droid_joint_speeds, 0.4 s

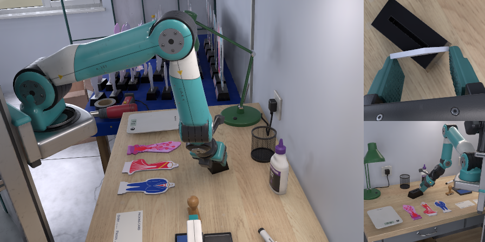R joints 53 67 114 -39 -10 -79, 604 -321 59, 59 24 -77, 38 -92 0, 59. Torso joints 871. Camera -86 -912 686, 61 64 -47, 69 -72 -7

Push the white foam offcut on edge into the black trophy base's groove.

[0.00, 0.12, -0.08, -0.01, -0.03, -0.03, 0.19, 0.000]
